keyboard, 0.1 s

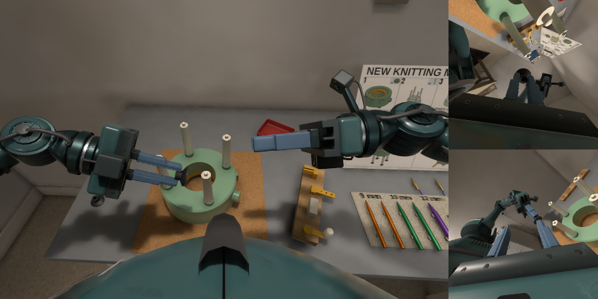R 54 243 224, -99 13 -1, 9 71 70, 55. L -91 318 221, 92 38 -1, 30 -69 66, 16. Base. Head 0 49. Camera 552, 0 75 66, 100 0 0

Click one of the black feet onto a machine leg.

R> a9 f2 j1 L> d20 r18 k1 l6 x7
